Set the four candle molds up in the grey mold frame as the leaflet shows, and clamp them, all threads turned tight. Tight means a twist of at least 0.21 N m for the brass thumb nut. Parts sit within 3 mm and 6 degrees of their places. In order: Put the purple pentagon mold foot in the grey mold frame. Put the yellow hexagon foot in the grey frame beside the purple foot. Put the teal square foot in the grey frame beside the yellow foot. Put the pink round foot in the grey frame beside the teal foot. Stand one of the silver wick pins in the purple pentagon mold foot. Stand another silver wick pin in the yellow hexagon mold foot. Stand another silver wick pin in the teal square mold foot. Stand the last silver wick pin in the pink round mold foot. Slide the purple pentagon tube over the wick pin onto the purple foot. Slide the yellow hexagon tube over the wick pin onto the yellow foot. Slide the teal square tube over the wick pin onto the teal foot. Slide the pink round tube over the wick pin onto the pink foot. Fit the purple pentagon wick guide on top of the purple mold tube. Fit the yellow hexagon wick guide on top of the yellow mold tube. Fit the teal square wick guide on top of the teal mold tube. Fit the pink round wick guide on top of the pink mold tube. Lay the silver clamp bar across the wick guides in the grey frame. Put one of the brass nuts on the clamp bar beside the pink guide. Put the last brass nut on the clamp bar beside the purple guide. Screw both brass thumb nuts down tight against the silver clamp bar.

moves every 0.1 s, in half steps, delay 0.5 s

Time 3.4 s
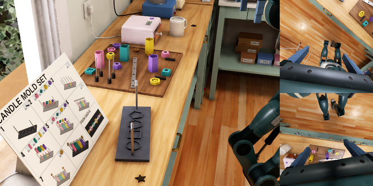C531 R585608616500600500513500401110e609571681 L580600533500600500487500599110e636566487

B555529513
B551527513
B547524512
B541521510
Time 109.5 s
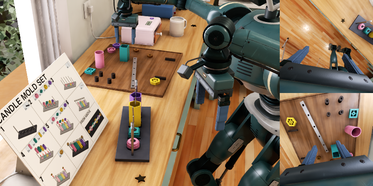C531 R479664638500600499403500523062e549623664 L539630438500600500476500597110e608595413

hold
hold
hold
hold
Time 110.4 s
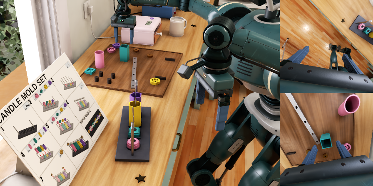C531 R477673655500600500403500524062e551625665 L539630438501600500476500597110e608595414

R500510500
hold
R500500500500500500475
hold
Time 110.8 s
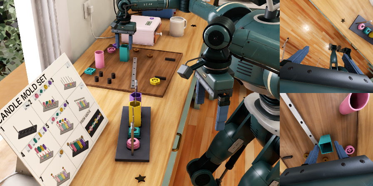C531 R477684655500600501403500526051e551627665 L539630438501600500476500597110e608595414

hold
hold
hold
hold
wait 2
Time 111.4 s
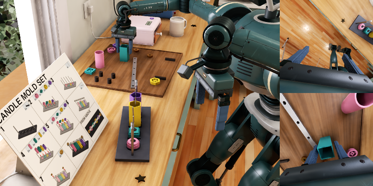C531 R477687655500600501403500526051e551627665 L539630438501600500476500597110e608595414

hold
hold
R501472494
R501446484
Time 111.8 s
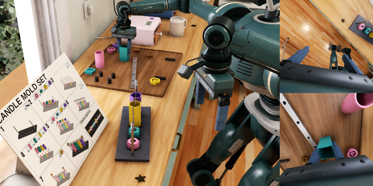C531 R477687655500600501403500526037e551627665 L539630438501600500476500597110e608595414

R505434454500498500500
R507436422e487486491
R509448396500496500500e478482487
R509462382500494500500e471484484
R512468376500494498500e458484475
R511470376498494498500e453484470
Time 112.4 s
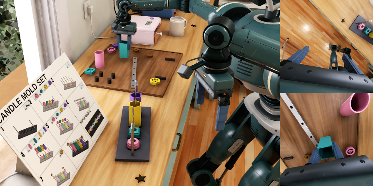C531 R477677650500600500403500525037e551626665 L539630438501600500476500597110e608595414

R511468376498494500500e452478466
R511468376498494500500
R511468374500494500500
R511468376500494500500
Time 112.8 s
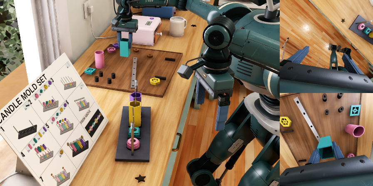C531 R480668626500600501402500522037e545622661 L539630438501600500476500597110e608595413

R511468376
R512468376498496500500
R511468376498494500500e447466416
R511468376500494500500
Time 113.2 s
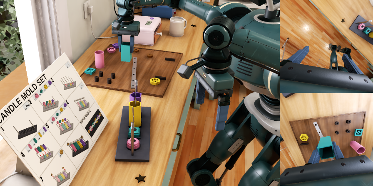C531 R482661598500600501402500518037e533617652 L539630438501600500476500597110e608595413

R511468376500494500500
R511468376498494500500
R512468376498494502500
R513468374500496502500
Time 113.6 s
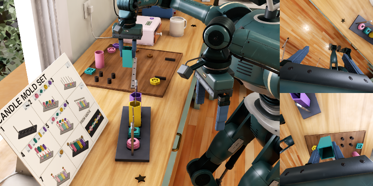C531 R485654571500600501401500514037e520611636 L539630438501600500476500597110e608595414

R511468374500496500500
R511470376498494500500
R511472382498494502500
R510478388500494502500
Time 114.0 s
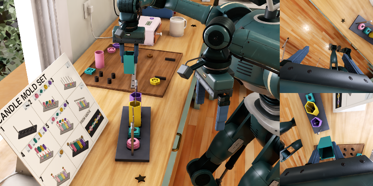C531 R487647544500600501400500510037e512605613 L539630438501600500476500597110e608595414

R508502408500494502500
R504530429
R500560461
R499578484
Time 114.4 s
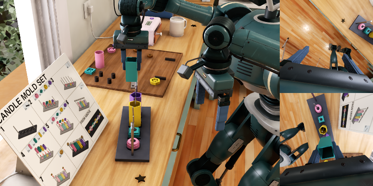C531 R490641517501600501400501506037e512601587 L539630438501600500476501597110e608595414

R499588496
R498590500
R500590500e489538506
R500586500e491534502
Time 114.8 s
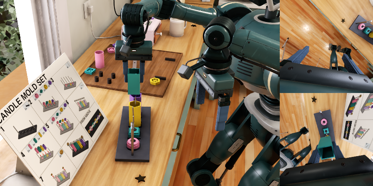C531 R491646501500600501400500504037e515604571 L539630438501600500476500597110e608595414

R500570500
R500552500
R498530502
hold
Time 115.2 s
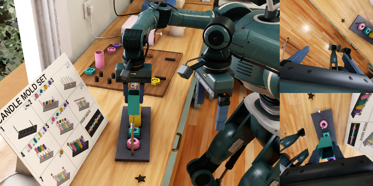C531 R491665501500600501400500504037e512613573 L539630438501600500476500597110e608595413

hold
hold
hold
R502502500500502498500
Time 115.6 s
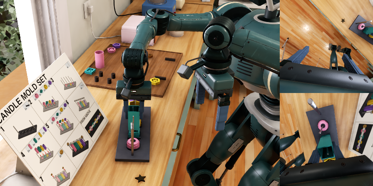C531 R491677501500600501400500504037e511618573 L539630438501600500476500597110e608595413

R502504500
R502508500500502500500
R500510500
R500512502
R500512502
R500512500
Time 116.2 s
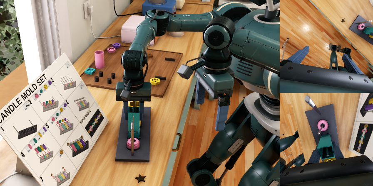C531 R491678501501600501400501504037e511618573 L539630438501600500476500597110e608595413

R500510500
R500506500
hold
hold
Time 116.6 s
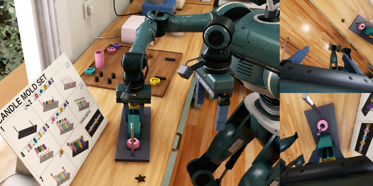C531 R491680501500600500400500505037e511620573 L539630438501600500476500597110e608595413

R500504500500500500513
hold
R500502500
hold
hold
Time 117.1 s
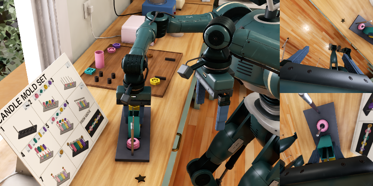C531 R491681501500600500400500505037e511620573 L539630438501600500476500597110e608595413

hold
R500472500
R500442500
R499416506
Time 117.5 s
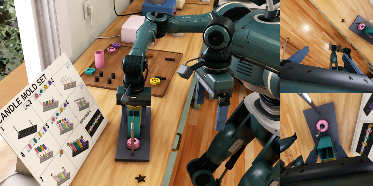C531 R491682501500600500400500505050e510620573 L539630438501600500476500597110e608595413

R497404516
R488418538
R479446565500498498503
R469476592
R466498611500496500500
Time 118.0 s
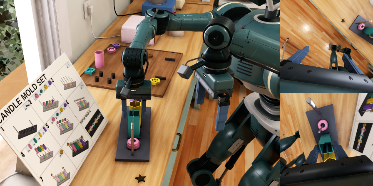C531 R491668502500600500400500505050e511615574 L539630438501600500476500597110e608595413

R462506619500496500500
R462508619500496500500
R462508621
R462508621502496500504
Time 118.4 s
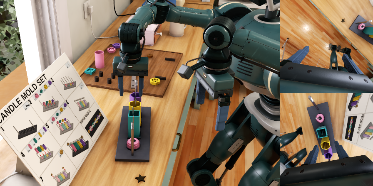C531 R487658515501600500400501504053e510609586 L539630438501600500476500597110e608595413

R462508621e522508586
R464508619500498498500e525506578
R462508619500496498500e528508573
R462508621500496500503
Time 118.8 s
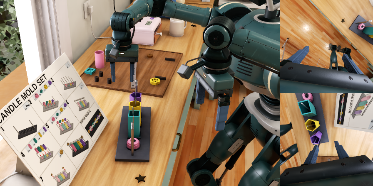C531 R479660541500600500400500501053e510611609 L539630438501600500476500597110e608595413

R462506621
R462508621502498500500
R462508619502496500500
R462508619500496500500
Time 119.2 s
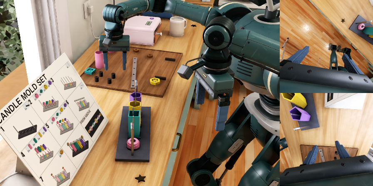C531 R469662570501600500400500498060e515613627 L539630438501600500476500597110e608595414

R462508619
R462508619500496500505
R465506615
R466508607502496502500
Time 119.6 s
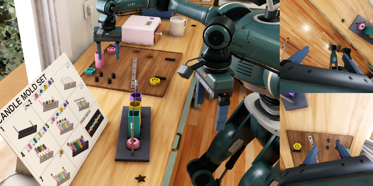C531 R462663593500600500400500496060e521616638 L539630438501600500476500597110e608595414

R469518592502496502500
R475530575
R482538547e491504492
R491540523e495506497
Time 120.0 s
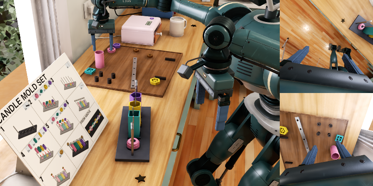C531 R454665619501600499400501494065e524618643 L539630438501600500476500597110e608595413

R496524507
hold
hold
hold
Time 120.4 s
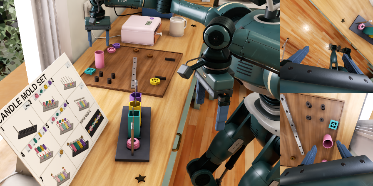C531 R449671635500600500400500492065e523620642 L539630438501600500476500597110e608595413

hold
R500526500500500500493
R502552500500500498489
R502562500
R500552500
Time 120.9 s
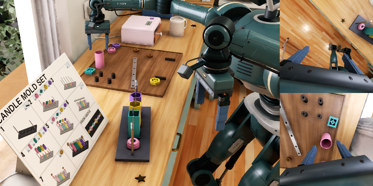C531 R448674636500600500400500492065e523621642 L539630438501600500476500597110e608595413

R500530500
R500510500
hold
R500500500500502500475
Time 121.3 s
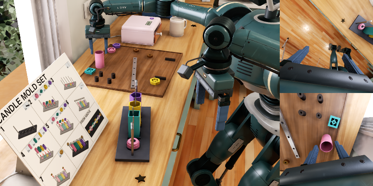C531 R448682637501600500400501492054e523624642 L539630438501600500476500597110e608595413

hold
hold
hold
hold
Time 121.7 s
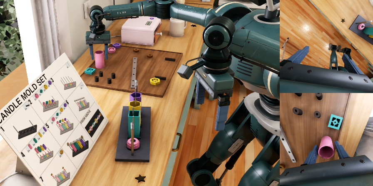C531 R448686637501600500400501492054e523626642 L539630438501600500476500597110e608595413

hold
R502476488
R507452473
R516444440
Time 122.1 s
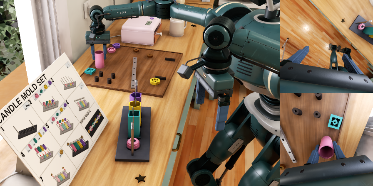C531 R448686637501600500400501493041e523626642 L539630438501600500476500597110e608595413

R527452407500502500500
R531460386
R534466378500502500500
R535470376498504500500
R533470376e480480469
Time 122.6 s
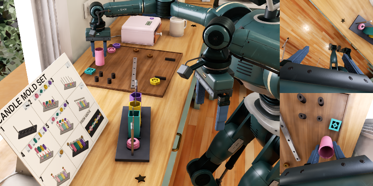C531 R450678630500600500400500493041e524623643 L539630438501600500476500597110e608595413

R535470376500502498500
R535470376500502498500
R535470376
R535470376500504500500
